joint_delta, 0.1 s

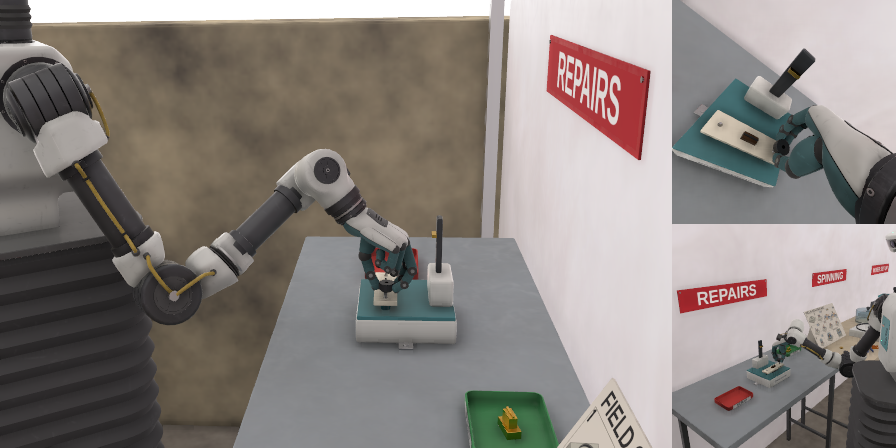R joints 19 14 107 -8 -94 35, 495 -360 98, 0 0 -100, 79 -62 0, 19, tips 15 30 124, 24 63 125, 6 64 124, -10 42 56, -22 41 51. Torso joints 352. Base. Camera -153 -1356 591, 46 83 -31, 87 -49 -2

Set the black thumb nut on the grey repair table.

R490540525539482516485t502521493i498492498m500491496r500501500l501500501 B500500500
